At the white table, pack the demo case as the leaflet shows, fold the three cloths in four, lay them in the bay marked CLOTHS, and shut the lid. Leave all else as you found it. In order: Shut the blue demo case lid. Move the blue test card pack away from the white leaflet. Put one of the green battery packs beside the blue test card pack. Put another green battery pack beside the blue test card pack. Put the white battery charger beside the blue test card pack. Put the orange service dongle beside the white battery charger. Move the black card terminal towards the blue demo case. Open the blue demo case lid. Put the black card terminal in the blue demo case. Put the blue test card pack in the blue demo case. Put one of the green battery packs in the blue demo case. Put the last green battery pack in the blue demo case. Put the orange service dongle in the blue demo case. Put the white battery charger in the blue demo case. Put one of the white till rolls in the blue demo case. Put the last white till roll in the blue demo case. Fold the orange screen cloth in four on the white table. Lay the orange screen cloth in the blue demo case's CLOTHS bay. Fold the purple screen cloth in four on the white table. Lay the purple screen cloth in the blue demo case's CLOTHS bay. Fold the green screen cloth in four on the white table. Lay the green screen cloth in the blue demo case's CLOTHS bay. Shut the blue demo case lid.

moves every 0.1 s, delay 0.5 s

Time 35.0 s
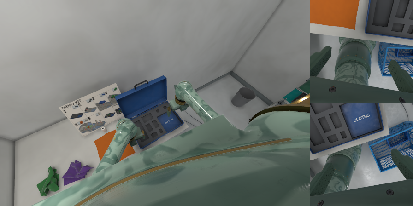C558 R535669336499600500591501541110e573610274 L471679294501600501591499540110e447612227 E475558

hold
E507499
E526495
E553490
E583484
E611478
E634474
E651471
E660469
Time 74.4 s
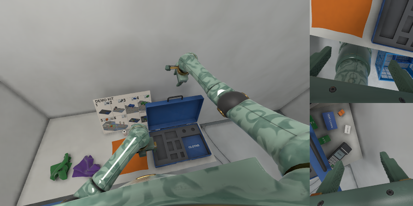C551 R536634400492590542484457589062e566581308 L486666297501600500598499519110e442614239 E488552

R500504493
hold
hold
hold
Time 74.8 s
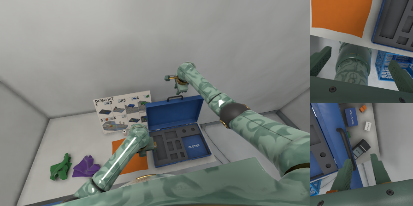C551 R536643386494595531483469593035e569588302 L486666297501600500598499519110e442614239 E488552

R500502500
R500505501
R499510502
R499514503
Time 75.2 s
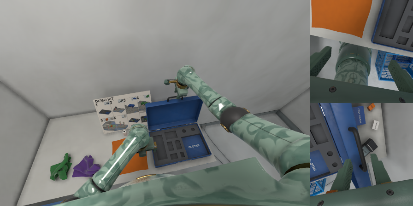C551 R536647381496597526482474595036e569590301 L486666297501600500598499519110e442614239 E488552

R499515504
R499514504
R499510503
R500506501
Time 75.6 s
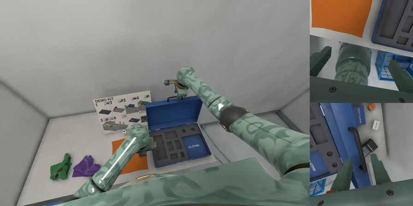C551 R536648381496597526482474595036e569590301 L486666297501600500598499519110e442614239 E488552

R501503500
hold
hold
hold
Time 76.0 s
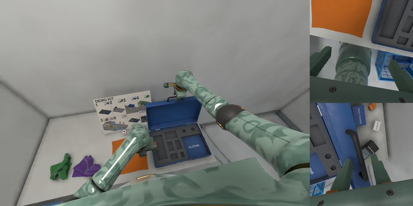C551 R536655383496597525482474595036e565589302 L486666297501600500598499519110e442614239 E488552

R500499500500500500494
hold
R500500499500500500494
R500500499
R500499500500500500494
R500499500
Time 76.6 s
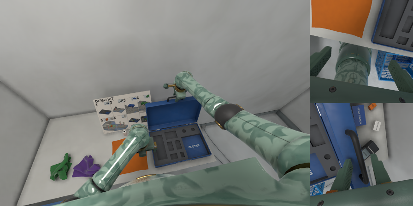C551 R536656383496597526482474595036e564588303 L486666297501600500598499519110e442614239 E488552

R499500499500500500494
R500500499
R500500500500500500496
hold
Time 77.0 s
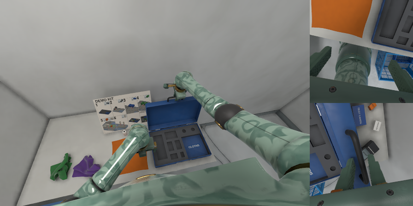C551 R536657383496597526482474595025e564588303 L486666297501600500598499519110e442614239 E488552

R500500499500500500497
hold
hold
hold
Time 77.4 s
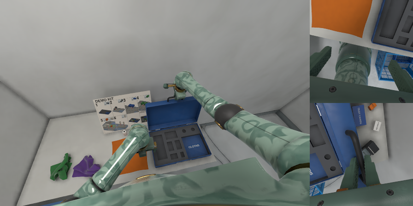C551 R536656383496597526482474595013e564588303 L486666297501600500598499519110e442614239 E488552

R501499495
R502498490501500501500
R504496483502500501500
R505495476502500500500
R506495471502500500500
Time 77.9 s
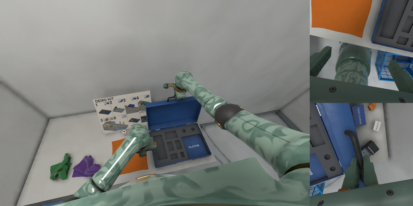C551 R536656383496597526482474595010e564588303 L486666297501600500598499519110e442614239 E488552

R506496470502500501500
R506497470503500501500
R506498471503500500500
R506499470502500500500
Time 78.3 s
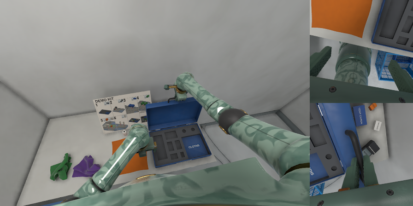C551 R537655379495596528483472594010e569592298 L486666297501600500598499519110e442614239 E488552

R506500470502500500500e517508475
R506502471502500501500e516507474
R506503471503500501500
R506504471503500501500
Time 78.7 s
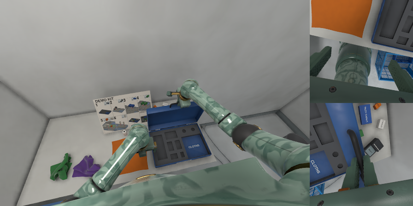C551 R539654368494595532483468593010e580599287 L486666297501600500598499519110e442614239 E488552

R506506470502500500500
R505507471502500500500
R505508472503500501500
R505510472503500501500
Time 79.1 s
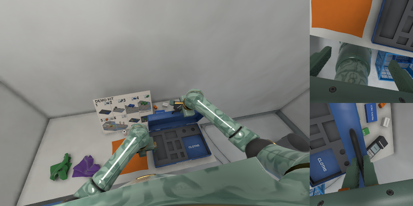C551 R541655353493593537483463591010e589603275 L486666297501600500598499519110e442614239 E488552

R505511472503500501500
R505513472503500501500
R505514473502500501500
R504515475502500500500
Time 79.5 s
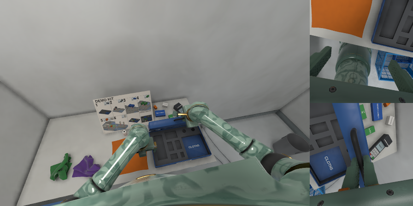C551 R543657342493591541484459590010e596603264 L486666297501600500598499519110e442614239 E488552

R504514478502500500500
R503511483501500501500
R502507489501500500500
hold
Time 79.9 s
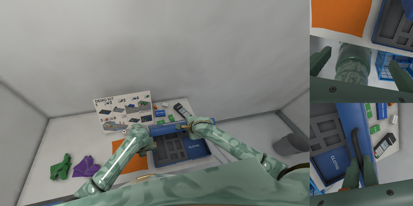C551 R546662331492589546484454587010e601603253 L486666297501600500598499519110e442614239 E488552

hold
hold
R500502496500500500500
R501506492501500500500
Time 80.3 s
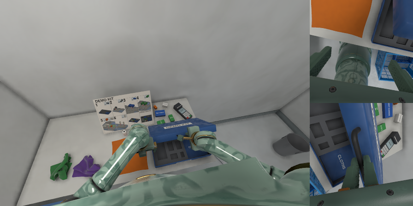C551 R547669320491587549484450585010e603602245 L486666297501600500598499519110e442614239 E488552

R502511487501500501500
R503515484502500501500
R503519482503500501500
R503521482
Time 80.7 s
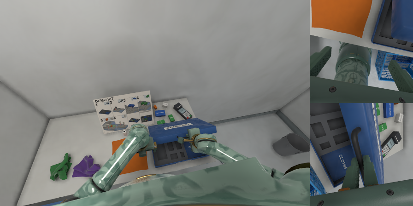C551 R548670319491586550484450585010e603602244 L486666297501600500598499519110e442614239 E488552

R503521483502500500500
R503522484503500501500
R502523486503500501500
R502523487502500500500
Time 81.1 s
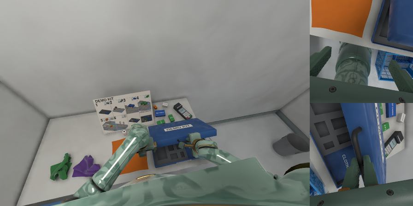C551 R548674315491585551485448584010e604601240 L486666297501600500598499519110e442614240 E488552

R502524488502500500500
R502525489502500501500
R502525491502500500500
R502524492502501500500
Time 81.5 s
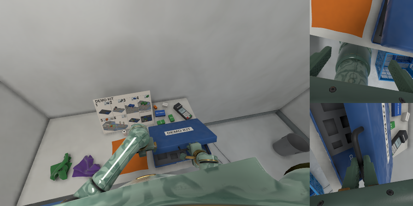C551 R550685307489582556485443581010e601602233 L486666297501600500598499519110e442614240 E488552

R502526494502501500500
R502526495502500500500
R502522497502500501500e465509492
R501521497e475508502
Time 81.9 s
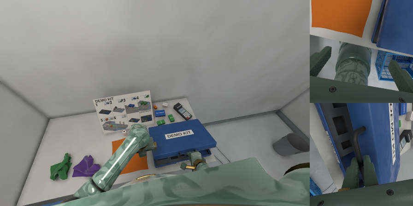C551 R551696300489579560485439578010e595605228 L486666297501600500598499519110e442614240 E488552

R501518498501501500500e496505516
R500514499e503504518
R500509500501500501500e502503513
hold
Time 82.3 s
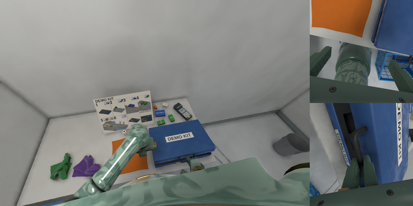C551 R552707297488576564486435575010e583609224 L486666298501600500598499519110e442614240 E488552

hold
hold
hold
R500500501
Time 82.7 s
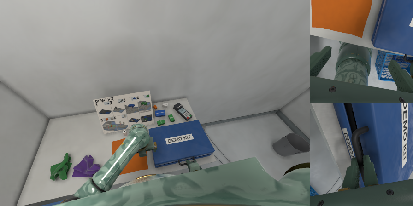C551 R552715295489575565486434574010e577612227 L486666297501600500598499519110e442614239 E488552

R500502501
R500505501
R500506501501500500500
R500505501
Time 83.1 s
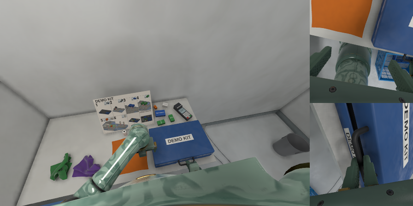C551 R552716295488575566487433573010e577612228 L486666297501600500598499519110e442614239 E488552

R500503501
R500502502500499501500
hold
R500500502500500500500
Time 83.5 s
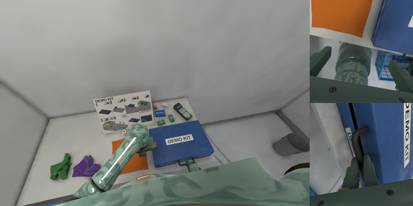C551 R552718294488574566487433573010e577612230 L486666297501600500598499519110e442614240 E488552

R500500502
hold
R500500502500500500522
hold
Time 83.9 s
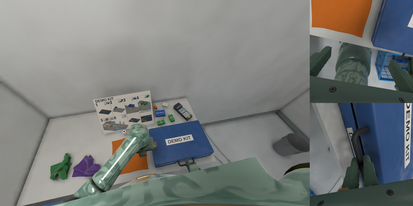C551 R552719294488574566486432572010e577613233 L486666297501600500598499519110e442614240 E488552

hold
hold
hold
hold
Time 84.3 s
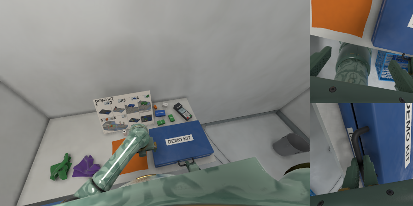C551 R552719294488574566486432573010e577613233 L486666297501600500598499519110e442614240 E488552

R501496496 L494496500502500500500
R501492492 L487491501504500501500
R502486487 L476485501507500502500
R503482485499501500505 L468480501509500502500
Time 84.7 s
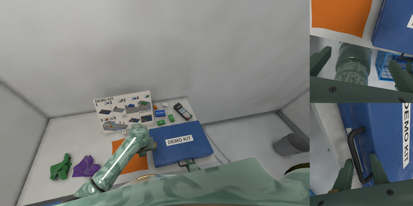C551 R552719295488574566486433573032e577613233 L486666297501600500598499519110e442614239 E488552

R502484491497501499500 L468479500509500502500
R500487499496501499500e496495481 L470481501509500502500
R499487506496500499506e509496495 L471482502508500502500
R498489511493500499500e525496514 L469480503508500502500
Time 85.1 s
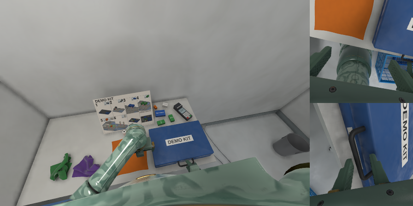C551 R552717292488574566487433573032e578612230 L482663298500600505598499519110e440614237 E488552

R497491512490501499506 L467478503509500503500
R496492513488501498500 L464477502511500503500e465491488
R496491514487501498506 L461475502512500503500e461488487
R495490514487501498500 L460474502511500502500
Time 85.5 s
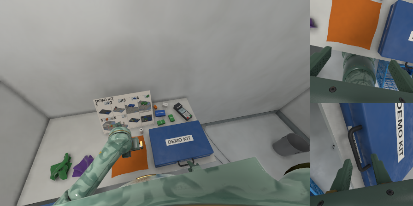C551 R553710290489577563487436576043e579609219 L469654298498598519598499519110e429614232 E488552

R495490515487501498506 L460473502511500502500
R496490516487502499500 L461474502512500503500
R496489516488502499506 L461474502512500503500
R496489516488502498500 L460473501512500503500
